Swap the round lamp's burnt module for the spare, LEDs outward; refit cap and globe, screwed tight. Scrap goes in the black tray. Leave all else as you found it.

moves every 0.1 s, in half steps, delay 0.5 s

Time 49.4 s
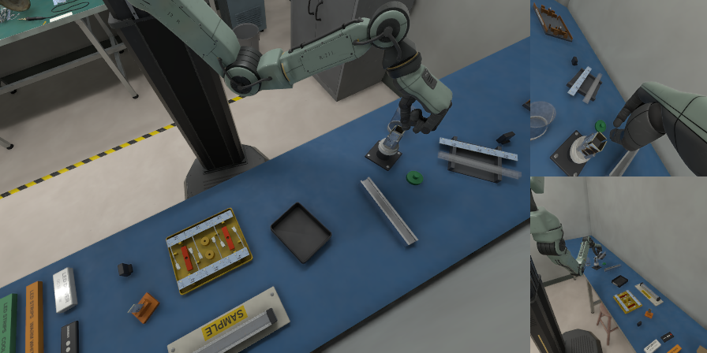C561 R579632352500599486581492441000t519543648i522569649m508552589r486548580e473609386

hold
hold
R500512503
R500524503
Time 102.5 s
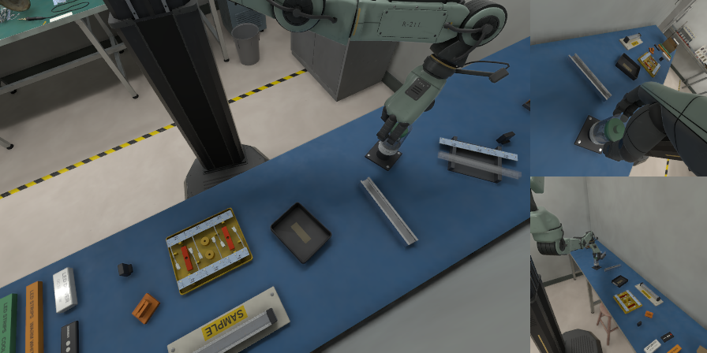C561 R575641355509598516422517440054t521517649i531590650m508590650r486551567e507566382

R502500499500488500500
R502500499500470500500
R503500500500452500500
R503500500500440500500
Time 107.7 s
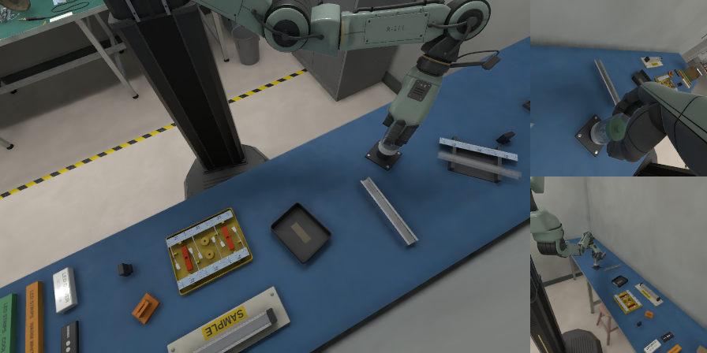C561 R576641355505598517443517419047t515522648i532588650m508589649r486552567e501578385

hold
hold
R499500498502514499500t513523496i497490498m500492498
R499500498503526500500t513525495i497489498
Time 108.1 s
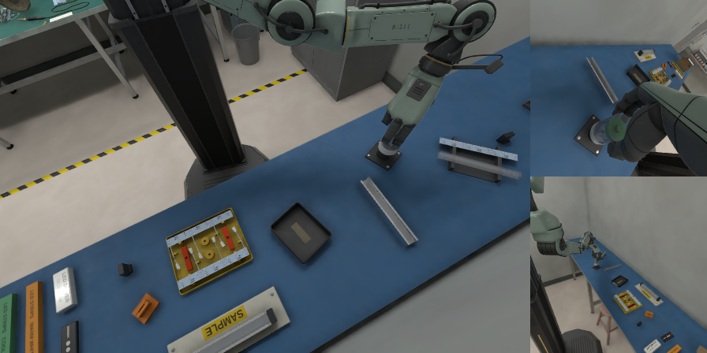C561 R576641355505598517437516424047t515521648i532588650m508588649r486552567e504574384

R499500498503528500500t514525495i497488498m500492498
R499500498502526499500
Rt518525495
R499498498503508500500t520525495
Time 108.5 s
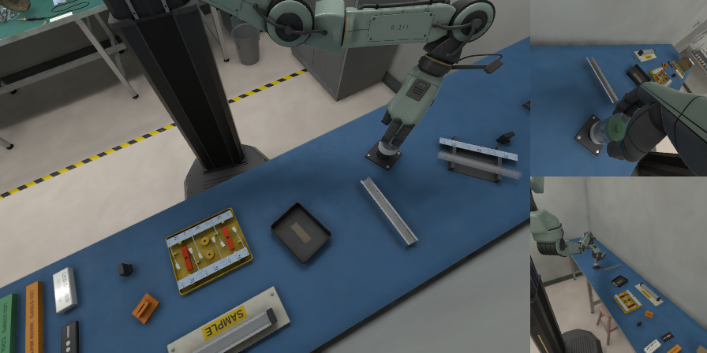C561 R576641355506598517436517425047t515521648i532588650m508588649r486552567e503575384

hold
hold
R500498497502500499500t514519497i497491498m499494498
R500498497502494499500t505506500i499497500m500498500
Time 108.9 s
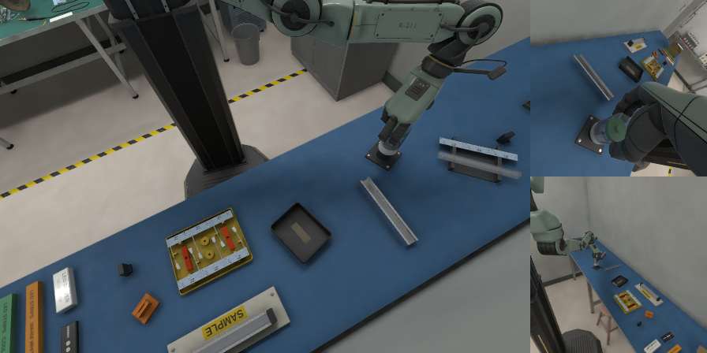C561 R576641355509598515425517436046t511522648i532587650m508587649r486552567e506569383

R500498497503492500500t500499500i500501500m500501500
R500500497503492500500
R500500497502492499500i500501500m500501500
R500500500502492499500t501500500i500501500m500501500
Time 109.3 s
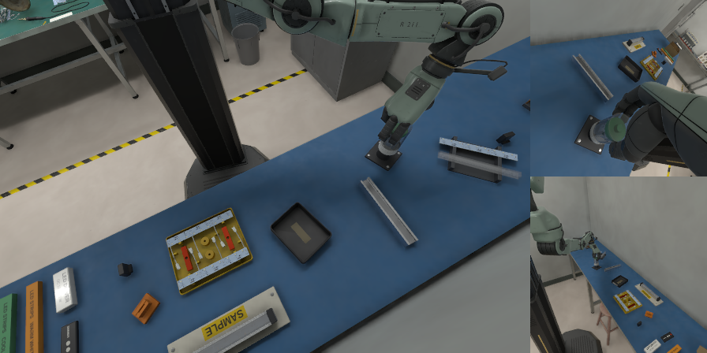C561 R576641355508598516425517436046t511522648i532587650m508587649r486552567e507567383

R500498500502492499500t501498500i500503500m500503500
R500496500500490500500t503495500i500507500m500508500r500499504
R502486499500478500500t506491500i499510500m500511500r500499506
R503472500500464500500t507490500i499511500m500512501r500499506
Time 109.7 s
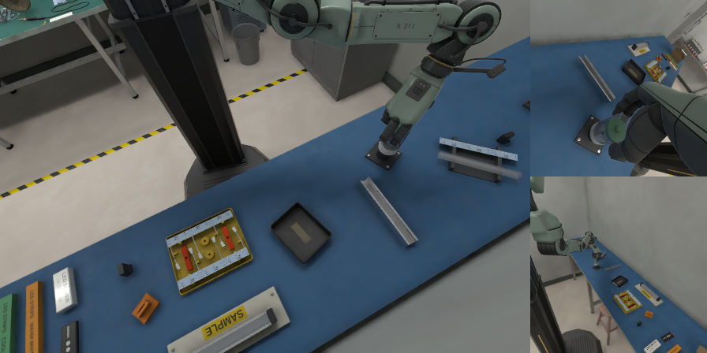C561 R576641355507598517430517431050t511519648i532589650m508588649r486552567e506570383

R503456500500452500500t505490501i499511500m500512501r500499507
R500448500500442500500t502491501i499511500m500511501r500499506
R500444500500436500500t501490500i500511500m500511500r500498505
R503444500500434500500t501492500i500510500m500509500r500499503
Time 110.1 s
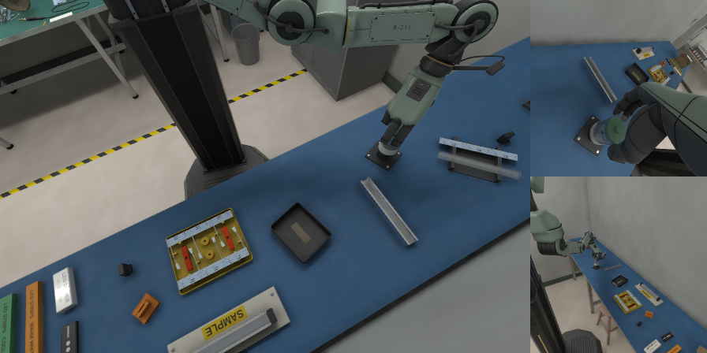C561 R576640355506598518436517425058t513516648i532593650m508593649r486551569e504574383

R503450500500444500500
R500464500500458500500
R502478499500476500500t500499500
R500492500500490500500
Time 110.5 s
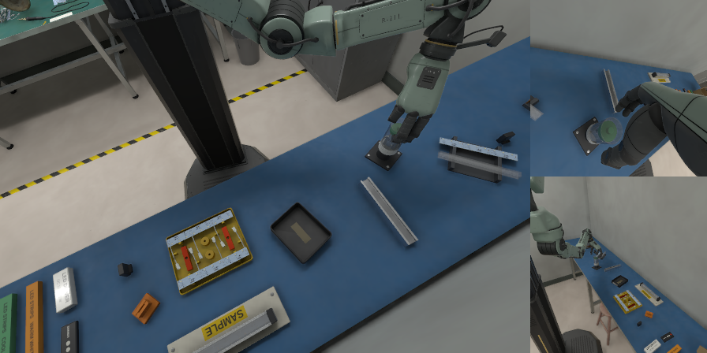C561 R576632355500598519464517408082t519505649i531606650m508607650r486550577e499583386

hold
hold
hold
hold
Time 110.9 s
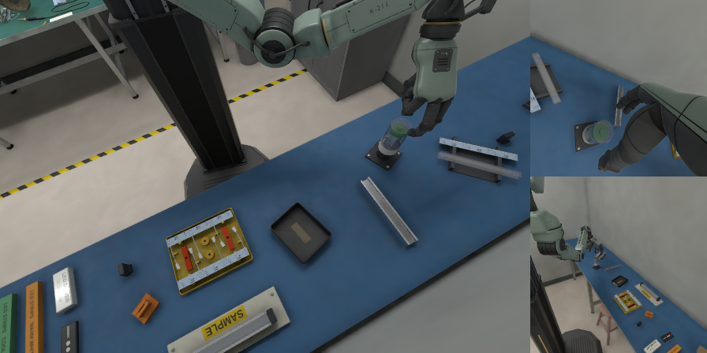C561 R576621355492598517507517402099t519497649i531615650m508615650r486549579e494589386

hold
hold
hold
hold
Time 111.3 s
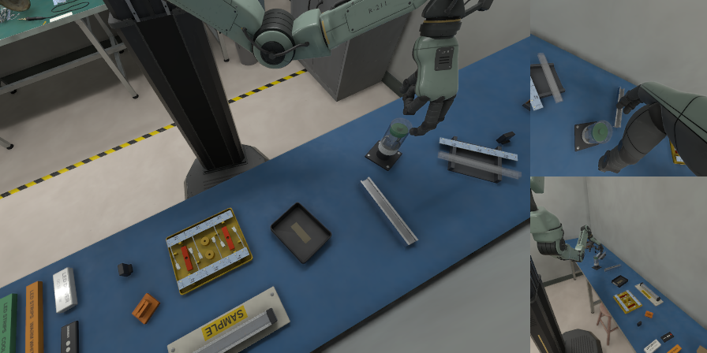C561 R576620355492598516510517402100t519497649i531616650m508615650r486549579e494589386

hold
hold
hold
hold
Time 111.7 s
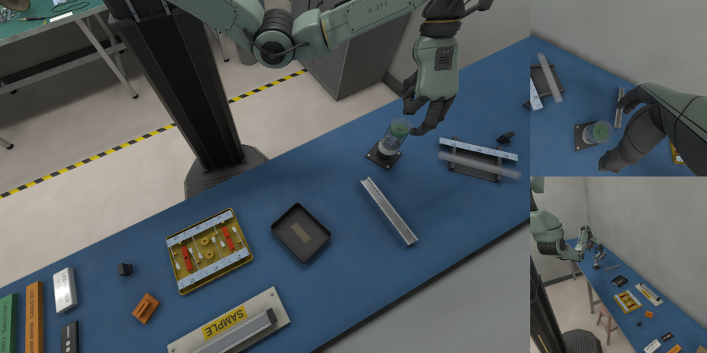C561 R576620355492598517510517402100t519497649i531616650m508615650r486549579e494589386

hold
hold
hold
hold
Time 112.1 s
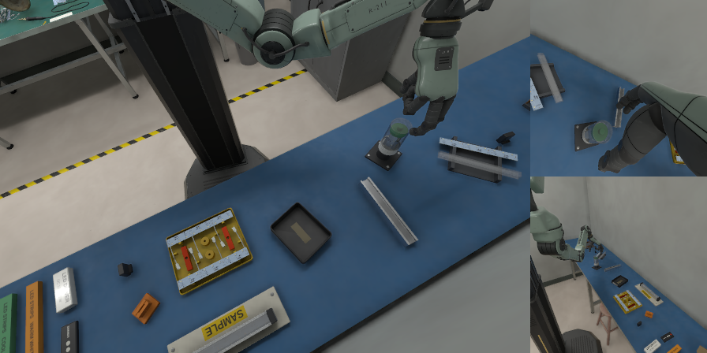C561 R576620355492598517510517402100t519497649i531616650m508615650r486549579e494589386

done
